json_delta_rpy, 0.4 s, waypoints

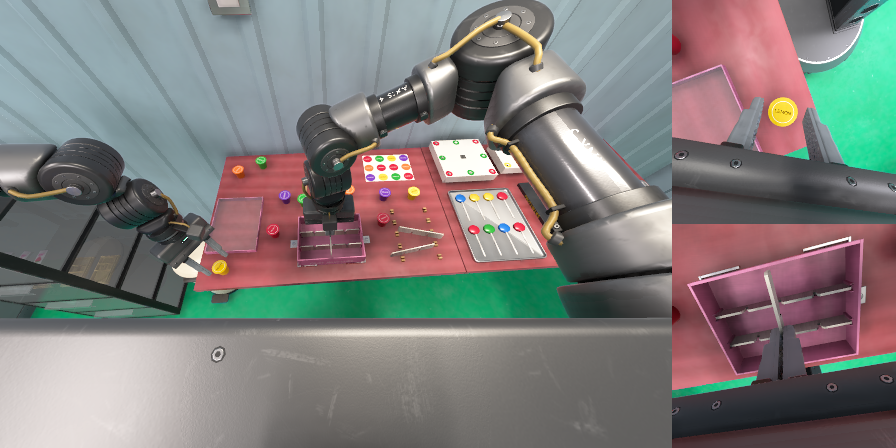R 403 16 76, 0 0 -100, 7 -100 0, 2. L 319 302 66, -17 -30 -94, -87 50 0, 45. Base. Head 0 60. Camera 116 1 597, 51 0 -86, 0 -100 0

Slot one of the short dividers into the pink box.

{"right": {"position": {"x": 0.6, "y": -0.6, "z": -1.5}, "rotation": {"roll": 0.1, "pitch": 0.1, "yaw": 0.1}, "grip": 0.00}, "left": {"position": {"x": -1.1, "y": 3.5, "z": -1.2}, "rotation": {"roll": 0.0, "pitch": 0.1, "yaw": -0.7}}, "base": {"forward": 0.1, "left": 0.0, "turn_left": 0.0}}
